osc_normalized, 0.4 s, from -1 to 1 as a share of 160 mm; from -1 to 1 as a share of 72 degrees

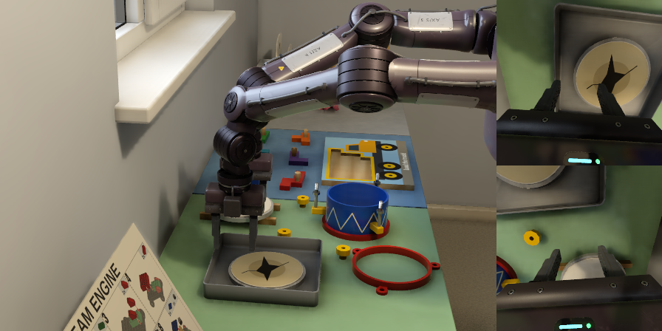R 618 -72 70, 0 -1 -100, 100 4 0, 60. L 611 109 71, 0 0 -100, -100 -5 0, 59. Base. Camera 381 1395 745, 15 -92 -36, -99 -16 1

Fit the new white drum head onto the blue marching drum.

[0.008, -0.002, -0.007, 0.000, 0.000, 0.000, -0.09, 0.008, -0.002, -0.006, 0.000, 0.000, 0.000, -0.08, 0.200, 0.003, -0.146]
